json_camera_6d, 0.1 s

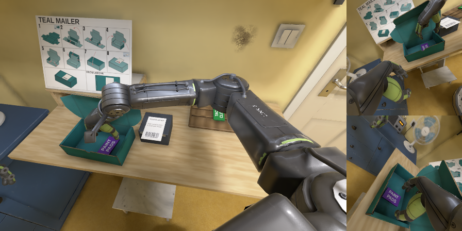R -237 66 552, 3 60 80, -95 -23 21, 63, tips 15 8 124, 24 86 126, 6 85 125, -10 40 66, -22 39 59. L -438 189 396, 18 69 71, 2 71 -70, 30, tips 14 -25 124, 24 -69 126, 6 -69 125, -10 -40 66, -22 -39 59. Base. Head -26 46. Camera 1413, 0 -70 -72
{"right": {"position": [-0.237, 0.066, 0.552], "rotation": [-0.306, 0.765, -0.566, -0.952, -0.226, 0.208], "gripper": 0.063, "thumb": [0.015, 0.008, 0.124], "index": [0.024, 0.086, 0.126], "middle": [0.006, 0.085, 0.125], "ring": [-0.010, 0.040, 0.066], "little": [-0.022, 0.039, 0.059]}, "left": {"position": [-0.438, 0.189, 0.396], "rotation": [0.983, -0.140, -0.114, 0.020, 0.714, -0.700], "gripper": 0.030, "thumb": [0.014, -0.025, 0.124], "index": [0.024, -0.069, 0.126], "middle": [0.006, -0.069, 0.125], "ring": [-0.010, -0.040, 0.066], "little": [-0.022, -0.039, 0.059]}, "base": [0.000, 0.000, 0.000], "head": [-0.449, 0.798]}

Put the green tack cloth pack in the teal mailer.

{"right": {"position": [-0.187, 0.068, 0.537], "rotation": [-0.305, 0.764, -0.569, -0.952, -0.222, 0.212], "gripper": 0.063, "thumb": [0.015, 0.008, 0.124], "index": [0.024, 0.086, 0.126], "middle": [0.006, 0.085, 0.125], "ring": [-0.010, 0.040, 0.065], "little": [-0.021, 0.039, 0.059]}, "left": {"position": [-0.437, 0.189, 0.396], "rotation": [0.984, -0.140, -0.114, 0.020, 0.713, -0.701], "gripper": 0.030, "thumb": [0.015, -0.025, 0.124], "index": [0.024, -0.069, 0.126], "middle": [0.006, -0.069, 0.125], "ring": [-0.010, -0.040, 0.065], "little": [-0.022, -0.039, 0.058]}, "base": [0.000, 0.000, 0.000], "head": [-0.447, 0.798]}
